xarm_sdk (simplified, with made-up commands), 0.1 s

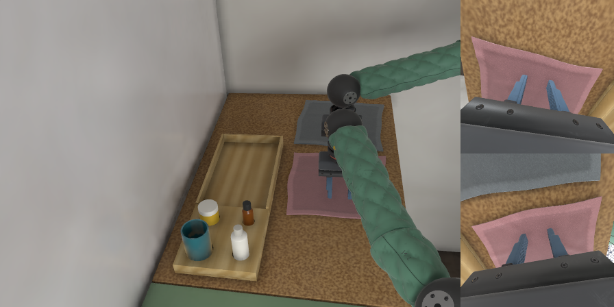R 865 12 41, 0 0 -100, -87 -49 0, 41. L 779 168 43, 0 0 -100, 87 49 0, 41. Base. Camera 346 997 875, 57 -57 -59, -76 -64 -10
right.set_servo_cartesian([865.3, 12.4, 41.0, -179.9, -0.1, -60.7])
right.set_gripper_position(317)
left.set_servo_cartesian([778.6, 168.0, 43.4, -179.9, 0.0, 119.4])
left.set_gripper_position(315)
base.move(0.0, 0.0, 0.0)

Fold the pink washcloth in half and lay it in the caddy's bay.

right.set_servo_cartesian([865.3, 14.3, 31.1, -179.9, -0.1, -60.2])
left.set_servo_cartesian([776.5, 170.9, 32.5, -180.2, 0.2, 119.9])
base.move(-0.1, 0.1, 0.0)
